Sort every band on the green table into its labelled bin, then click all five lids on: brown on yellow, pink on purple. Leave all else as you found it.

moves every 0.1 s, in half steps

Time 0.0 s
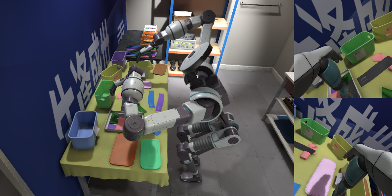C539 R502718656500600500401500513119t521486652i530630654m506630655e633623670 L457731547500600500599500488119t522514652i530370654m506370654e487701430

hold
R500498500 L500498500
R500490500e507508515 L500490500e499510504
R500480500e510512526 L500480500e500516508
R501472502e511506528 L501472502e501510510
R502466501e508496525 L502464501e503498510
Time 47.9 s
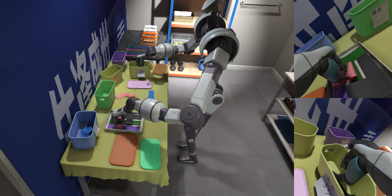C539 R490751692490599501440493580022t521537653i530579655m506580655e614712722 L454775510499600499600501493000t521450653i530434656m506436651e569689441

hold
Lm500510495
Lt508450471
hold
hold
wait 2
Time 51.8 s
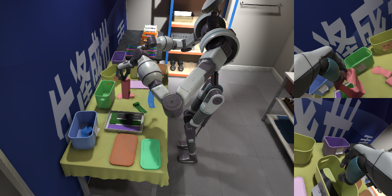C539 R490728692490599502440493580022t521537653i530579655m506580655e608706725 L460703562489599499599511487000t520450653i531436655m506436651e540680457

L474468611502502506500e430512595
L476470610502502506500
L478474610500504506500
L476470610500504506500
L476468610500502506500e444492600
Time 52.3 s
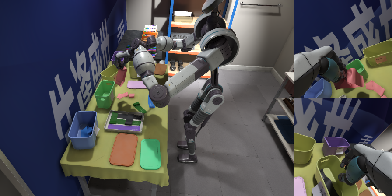C539 R490727692490599502440493580022t521537653i530579655m506580655e608706725 L453695590484599499598515484000t520450653i531436655m506436651e523683483

L476470610502502506500e450486598
L476470610502502506500e455484597
L473470609502504506500e460482598
L466472606500504508500e464480597
L455474601500504508500e469478593
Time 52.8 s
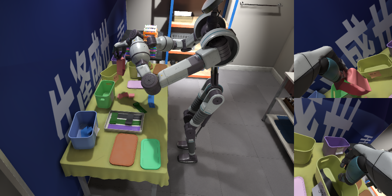C539 R490728692490599502440493580022t521537653i530579655m506580655e608706725 L446688618480598500596519482000t520450653i531436655m506436651e512678508

L434476586502502508500e475474583
L419484569502502506500e480472572
L417488568502504506500e482472573
L426490580502504508500e486472580
L444490592502504508500e490472587
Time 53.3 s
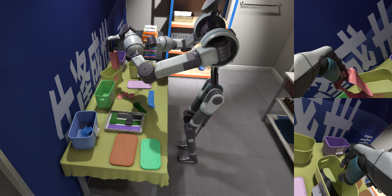C539 R490727692490599502440493579022t521537653i530579655m506580655e608706725 L427683639476597500595523479000t520450653i531437655m506436651e506670530

L461488595502502508500e494474586
L477490578e498480571
L486494556503502505500
L492496525
hold
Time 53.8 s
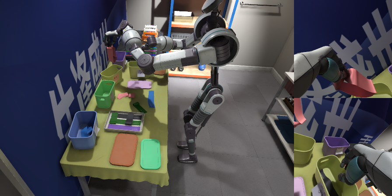C539 R490727692490599501440493580022t521537653i530579655m506580655e608706726 L421681656473596502594527478000t520450653i531437655m506436651e505665547

L499502498501500502500
hold
hold
hold
hold
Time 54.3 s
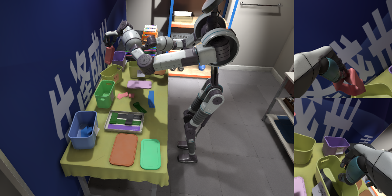C539 R490727692490599501440493579022t521537653i530579655m506580655e608706726 L421681656472596502594528478000t520450653i531437655m506436651e505665546

hold
L499524498499500498500
L500552500501500496500
L500586500500500494500
L498600501500500494500e514538498
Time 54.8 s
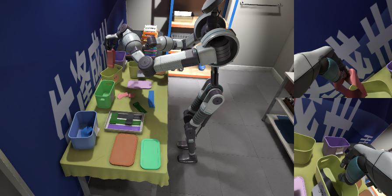C539 R490728692490599502440493579022t521537653i530579655m506580655e608706725 L421690656474597502594525478000t520450653i531437655m506436651e507670546

L498612501498500492500e516540500
L499614498498500492500e518540504
L500618500500500492500e520546507
L498614501500500492500e521542509
L500616500500500492500e522540513
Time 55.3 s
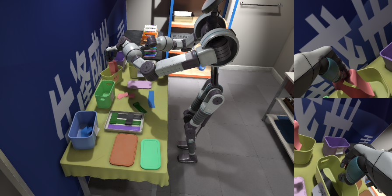C539 R490727692490599502440493579022t521537653i530579655m506580655e608706726 L421720656482598501596518478000t520450653i531436655m506436651e511680548

L500616500500500492500e523538515
L500610500500500494500e523532517
L502604499500500494500i496536480e522530519
L500580500501500496500t506463481i497525487m500504497e515520517
L500558500499500496500t503490495i499503496m500493501e505506511
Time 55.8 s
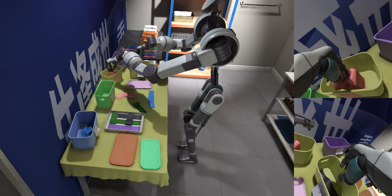C539 R490727692490599502440493579022t521537653i530579655m506580655e608706726 L422747656488599500597512478000t520450653i531436655m506436651e517688553

L500528500499500498500t501511500i499486499m499485503e499498504
Lt501515501i498484500m500485504e498496499
Lt502520502i498484499m500486504
Lt501510501i499492500m500495501
Lt500502500i500499500m500499500
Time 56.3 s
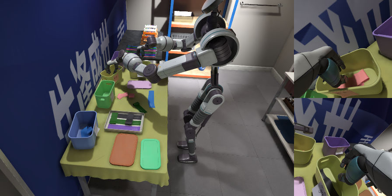C539 R490727692490599502440493579022t521537653i530579655m506580655e608706726 L422750656489599500597511478026t521465653i529418654m506419655e516688553

Li501502500m500502499
Lt500498500i501503500
Lm500501500
R501500504 L500494500
R502500524 L500474500
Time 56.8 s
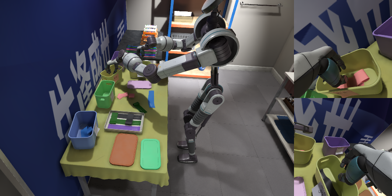C539 R490727692490599502440493579022t521537653i530579655m506580655e608706726 L422750656489599500597511478022t521463653i530421654m506420654e516688553

R503500543 L500448500
R505500550 L504420499
R505500542 L514410492e482474472
R504500524 L540430473499500498500e487490443
L566464453e498514422
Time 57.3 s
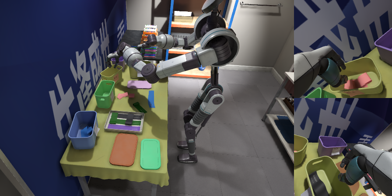C539 R491727702490599501440493579022t521537653i530579655m506580655e613702730 L427731653489599500597511478022t521463653i530421654m506420654e513683546

L585508440499502496500e514540411
L589526437498502494500e520544412
L589536439e525544417
R501500502 L592540440498500494500e530542419
L592540442e533538423
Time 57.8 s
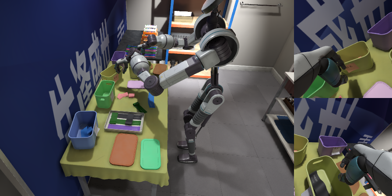C539 R491727702490599501440493579022t521537653i530579655m506580655e613702730 L450738637491600500597509477022t521463653i530421654m506420654e518694524

L592538440498502494500e536534424
L591542438498502494500e538534426
L591540438e540532425
L591540438498500494500e541530429
L591540438e544528430
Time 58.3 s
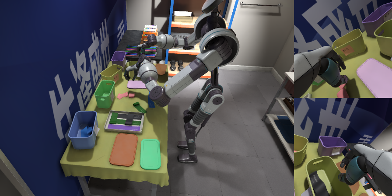C539 R491727702490599501440493579022t521537653i530579655m506580655e613702730 L473747622494600500597506476022t521463653i530421654m506420654e528702505

L592540440498502494500e545524430
L592540440e548520431
L591540438498502494500e550518433
L592540440e551516435
L590538441499500496500e551514435
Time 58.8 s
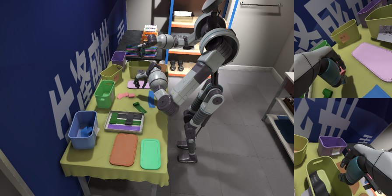C539 R491727702490599501440493579022t521537653i530579655m506580655e614702730 L496756607496600500597504475022t521463653i530421654m506420654e541708487

L590538441499500496500e553512436
L586536442e552508439
L577532448499502496500
L562526461
L540518473499500496500
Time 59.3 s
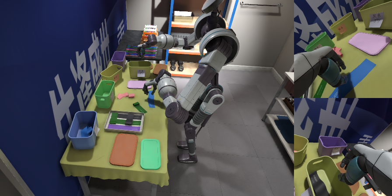C539 R491727702490599501440493579022t521537653i530579655m506580655e613702730 L516764594499600500597501474022t521463653i530421654m506420654e554710472

L519508487
hold
hold
hold
L501518502
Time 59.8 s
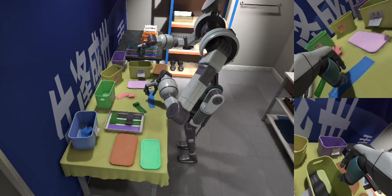C539 R491727702490599502440493579022t521537653i530579655m506580655e613702730 L517765593499600499597500474022t521463653i530421654m506420654e555710471

R500500500 L501538504
L503550503e508510506
L501546504
L499536502
L500522500t500499500m500502500
